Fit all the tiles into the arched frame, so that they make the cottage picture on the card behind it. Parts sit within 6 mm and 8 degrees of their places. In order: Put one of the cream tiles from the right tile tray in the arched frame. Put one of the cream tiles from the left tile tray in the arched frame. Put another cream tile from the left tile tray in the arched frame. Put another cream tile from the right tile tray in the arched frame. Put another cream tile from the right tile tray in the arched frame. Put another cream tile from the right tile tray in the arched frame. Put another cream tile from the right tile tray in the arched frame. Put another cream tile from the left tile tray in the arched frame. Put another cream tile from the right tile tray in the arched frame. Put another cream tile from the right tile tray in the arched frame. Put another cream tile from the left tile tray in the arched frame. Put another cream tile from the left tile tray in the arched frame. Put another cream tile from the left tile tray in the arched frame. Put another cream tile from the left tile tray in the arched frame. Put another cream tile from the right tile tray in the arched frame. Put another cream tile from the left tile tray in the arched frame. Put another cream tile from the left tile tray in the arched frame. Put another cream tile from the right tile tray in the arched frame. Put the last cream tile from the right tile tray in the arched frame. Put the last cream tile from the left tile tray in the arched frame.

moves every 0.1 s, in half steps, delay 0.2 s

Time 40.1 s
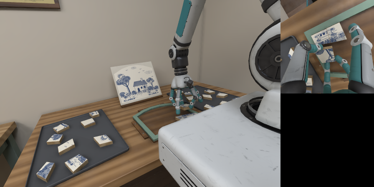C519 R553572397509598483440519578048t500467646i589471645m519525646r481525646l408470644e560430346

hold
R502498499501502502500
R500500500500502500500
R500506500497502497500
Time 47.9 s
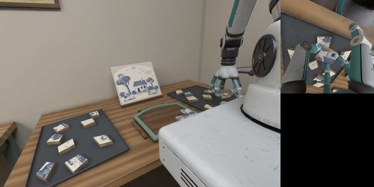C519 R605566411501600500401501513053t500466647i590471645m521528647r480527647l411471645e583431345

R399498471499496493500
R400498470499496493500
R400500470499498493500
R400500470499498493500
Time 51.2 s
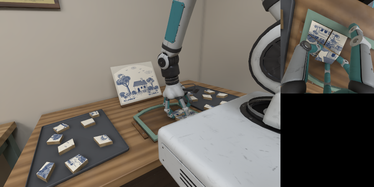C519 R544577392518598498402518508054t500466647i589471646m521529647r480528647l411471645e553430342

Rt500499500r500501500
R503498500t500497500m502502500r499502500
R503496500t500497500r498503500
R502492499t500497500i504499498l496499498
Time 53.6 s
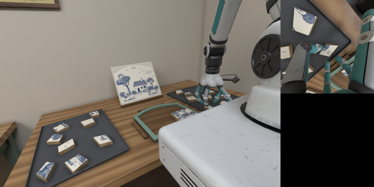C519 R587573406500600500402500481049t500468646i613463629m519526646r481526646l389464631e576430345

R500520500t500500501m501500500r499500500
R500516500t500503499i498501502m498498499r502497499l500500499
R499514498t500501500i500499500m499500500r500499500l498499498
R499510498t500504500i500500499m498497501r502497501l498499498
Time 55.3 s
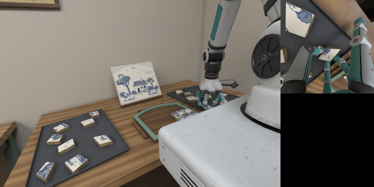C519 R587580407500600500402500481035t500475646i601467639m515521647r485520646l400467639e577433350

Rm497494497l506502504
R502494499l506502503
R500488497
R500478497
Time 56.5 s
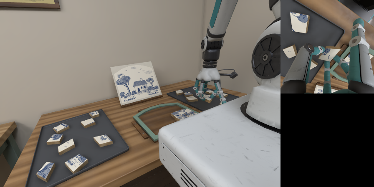C519 R582566407500600500400500505035t500475646i599468641m516521646r485520646l411471645e574427340

R476498500500538500500
R477498501500538500500
R477498501500538500500
R476498500498536501500
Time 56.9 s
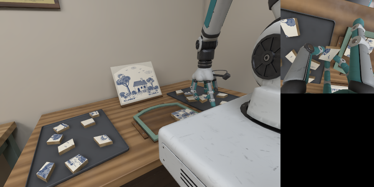C519 R577566407500600500406500533035t500475646i599468641m516521646r485520646l411471645e572427340

R476498500497536500500
R477500501496536495500
R477500501496536495500
R476498500495536497500
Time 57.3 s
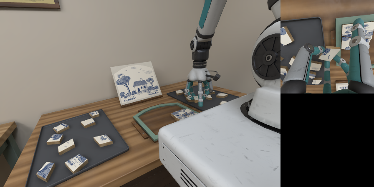C519 R572566407501600499419502558035t500475646i599468641m516521646r485520646l411471645e570427340

R477498498495538494500
R477498501495536494500
R477498501496536495500
R477500498496536493500
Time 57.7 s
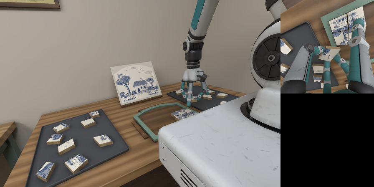C519 R566566407505600494439508579035t500475646i599468641m516521646r485520646l411471645e567428342

R477500501496536493500
R477498501496536493500
R477498501496538493500
R476500500498536491500
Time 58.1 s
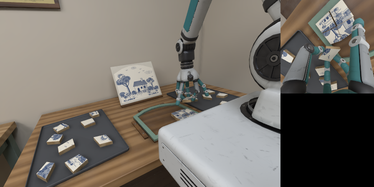C519 R561566408508599489463513592035t500475646i599468641m516521646r485520646l411471645e564429345

R477500498498536491500r504497498
R479502500498536491500
R477506501498536491500
R479510500499532490500
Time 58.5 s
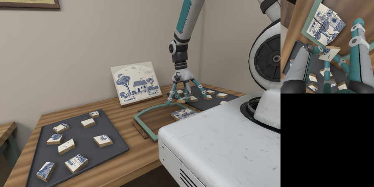C519 R556566408511598485491516598035t500475646i599468641m516521646r486520646l411471645e561431347

R484514500499528493500
R489518499499520496500
R493520501500512497500
R497516500m495495497r502497499
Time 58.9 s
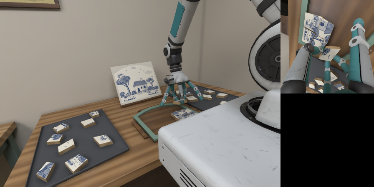C519 R551569408513597481515517597035t500475646i599468641m516521646r486521646l411471645e558434351

R500506497500502500500
hold
hold
hold
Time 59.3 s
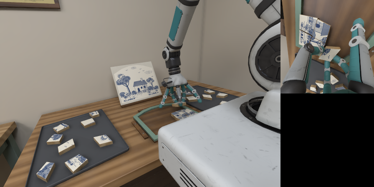C519 R550572408514597480519517597035t500475646i599468641m515521646r485521646l411471645e557436354

R501504502502500499500
R503510503
R503516500
R502518499500500500500
R502514499
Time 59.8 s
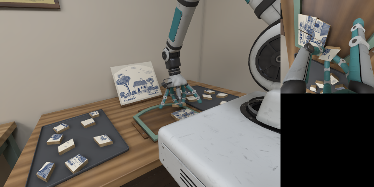C519 R551573408514597480519517597035t500475646i599468641m515521646r485521647l411471645e557436354

R502508499
R508502494m497494497r504496498
R514500488
hold
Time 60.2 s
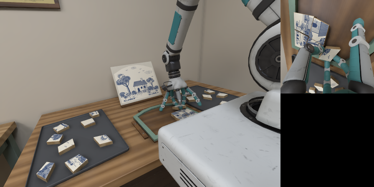C519 R551577408514597480520517597035t500475646i599468641m515521646r485521647l411471645e556438356

R506498498
hold
hold
Rt500505498m496496498r501497499
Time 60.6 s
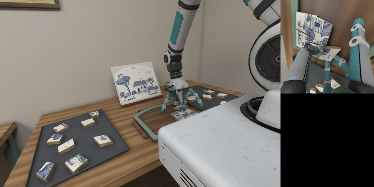C519 R552577407514597480519517597035t500475646i599468641m516521646r486520646l411471645e557437356

R502500499t500502499i501500500m499499499r500499499
Rt500499500m500501500r500501500
Rr500501500
Rt500499500m500501500
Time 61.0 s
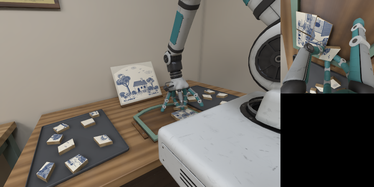C519 R552577407514597480519517597036t500475647i599468641m517521646r486520646l411471645e557437356

Ri499500501m501501500r499501500
R502498499t500497500i500500501m502502500r497503500l498499499
R502496499t500496500i501500500m502502500r497503500
R502492499i503499497r498503500l493498497
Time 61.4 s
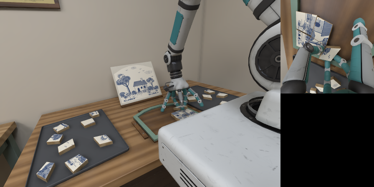C519 R552577407514597480520517597038t500473647i600468640m517522646r485522646l411471645e557437356

R503486500i506498495m500501500r499502500l486496492
R508474503500502500500i509497493r499501500l484495490
R513464510503506500500t500498500i510497492m500502500r498501500l487496491
R528464521506514500500t500495500i507498494m502505500r496504500l490497492
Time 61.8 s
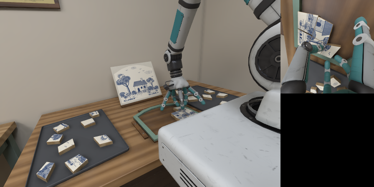C519 R553575407514597480520517597045t500469647i603467637m519524646r483525646l401468640e557437355

R544470533508522501500t500495500m503505500
R558480543511528501500i503499497m502503500l496498496
R563488549513532502500l498499498
R565494552513532502500
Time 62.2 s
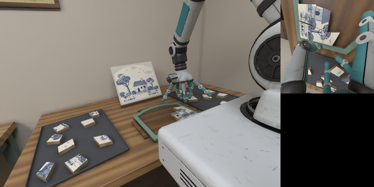C519 R560568413512598484532512594054t500465647i611464631m520528646r479528646l389464631e561434352

R568498552513532502500
R567498551513532502500
R565498552513532502500
R565498552511532504500
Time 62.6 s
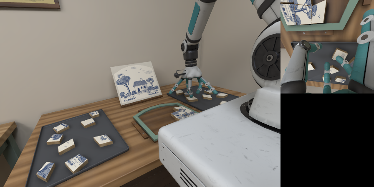C519 R574567425506599490554505584055t500464647i613464629m521529646r479529646l388463630e568436355

R565498552511534504500
R565498552508534503500
R565500552508532503500
R567502553506534500500
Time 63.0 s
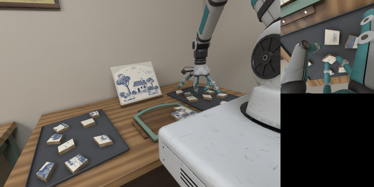C519 R588567438502600497574501567056t500464647i613463629m521529646r479529646l388463630e576440360

R567502553503534500500
R568508555500534500500
R567514553500534500500
R557516546502530499500
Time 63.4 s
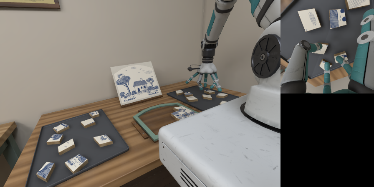C519 R603568450500600499589501546056t500464647i613463629m521529646r479529646l388463630e583447366

R546516535502524499500
R529516522502516499500
R515514511502508499500
R505506503
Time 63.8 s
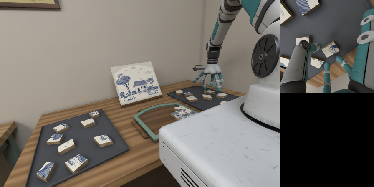C519 R615572460500600499596501526056t500464647i613463629m521529646r479529646l388463630e589459374

R502500499
hold
hold
hold
hold
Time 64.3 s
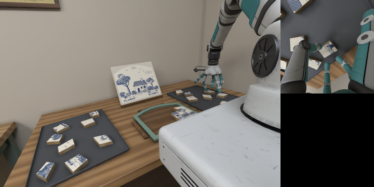C519 R616574461500600500597500525056t500464647i613463629m521529646r479529646l388463630e590462376

R499496498
R497496497
R497496497
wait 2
R500510500
R500522503501502502500
R500524500
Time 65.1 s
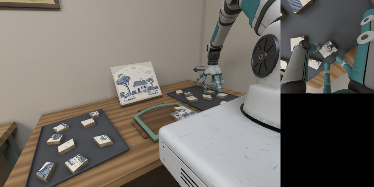C519 R616573461500600500597500525056t500464647i613463629m521529646r479529646l388463630e590462376

R500520497t500502500m499499500r501499500
R500512497t500505500m497496500r503497500
R499506498t500505500
R499502498t500505500m497496500r503497500
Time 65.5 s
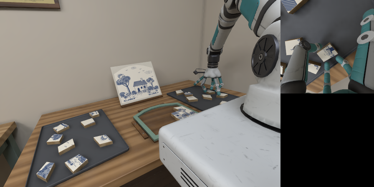C519 R616578462499600500597501524055t500465647i613463629m521529646r479529646l388463630e591464377

Rt500505500m497496500r502496500
Rr502496500
Rt500502499m499499500r500499500
Rt500505497i496501503m498497498r502497498l503501503
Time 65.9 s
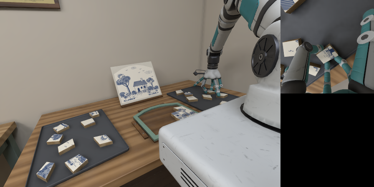C519 R616580462500600500597500524044t500471647i613463629m517524647r482525647l388463630e591465377

R500492497t500507496i494502505m497495497r503496497l506502505
R500484497i494502505r503496498l506502505
R496470495t500507498i494502505m498495498r503495499l506502505
R492458491i494502505r502495499l506502505
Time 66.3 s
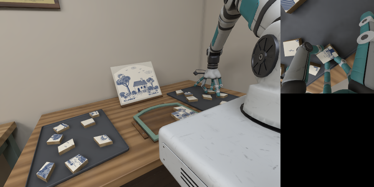C519 R616579462500600500597500524042t500472646i609465632m516524646r483524646l392465633e591465377

R479452476500498500500i494502504l506502504
R463454460500496500500i494502504l506502504
R448464445500494500500i494502504m498494498l506502504
R436476431499492498500i493502504l507502504
